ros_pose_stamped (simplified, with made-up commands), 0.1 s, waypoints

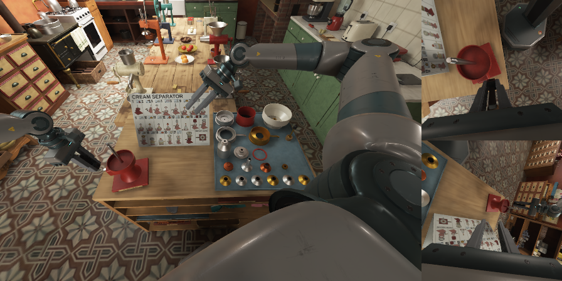R 595 -250 1180, 18 69 -70, 18 68 71, 36. L 660 189 1022, -4 -12 -99, -85 53 -3, 22. Base. Head -32 50. Camera 122 -41 1599, 54 -33 -77, -53 -85 0
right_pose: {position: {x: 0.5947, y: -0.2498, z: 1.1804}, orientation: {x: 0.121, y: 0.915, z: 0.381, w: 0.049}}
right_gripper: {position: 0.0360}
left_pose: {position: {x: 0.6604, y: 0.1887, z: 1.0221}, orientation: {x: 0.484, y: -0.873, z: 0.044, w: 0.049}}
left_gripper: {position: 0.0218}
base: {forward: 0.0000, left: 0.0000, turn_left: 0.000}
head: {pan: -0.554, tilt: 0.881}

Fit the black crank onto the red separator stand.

right_pose: {position: {x: 0.5944, y: -0.2502, z: 1.1806}, orientation: {x: 0.116, y: 0.917, z: 0.378, w: 0.051}}
left_pose: {position: {x: 0.7011, y: 0.2279, z: 1.0097}, orientation: {x: 0.563, y: -0.826, z: 0.008, w: 0.012}}
left_gripper: {position: 0.0000}
base: {forward: 0.0000, left: -0.0001, turn_left: 0.000}
head: {pan: -0.553, tilt: 0.880}
